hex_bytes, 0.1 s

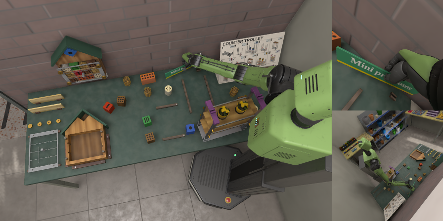R 124 1274 858, 0 100 5, -37 -5 93, 0, tips 14 40 124, 23 53 125, 6 54 125, -10 37 60. Base. Camera 1381, -1 92 38, 100 1 0

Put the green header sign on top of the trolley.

8617E07AA82C7CA7FFFFF800800800800800800800800800800800800800800800
